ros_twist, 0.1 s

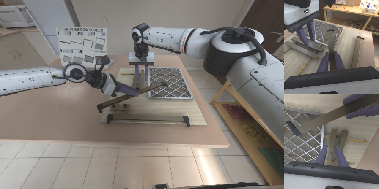R 646 -48 965, 20 -2 -98, 12 99 0, 36. L 506 -2 980, 23 -74 -63, -91 -39 13, 23. Base. Head -5 45. Camera 151 -7 1316, 70 -6 -71, -9 -100 0

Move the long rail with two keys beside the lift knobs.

right_twist: {linear: {x: 0.013, y: -0.003, z: -0.090}, angular: {x: 0.00, y: 0.00, z: 0.00}}
right_gripper: {position: 0.036}
left_twist: {linear: {x: 0.000, y: 0.000, z: 0.000}, angular: {x: 0.00, y: 0.00, z: 0.00}}
left_gripper: {position: 0.000}
cmd_vel: {linear: {x: 0.000, y: 0.000}, angular: {z: 0.00}}
head: {pan: 0.00, tilt: 0.00}
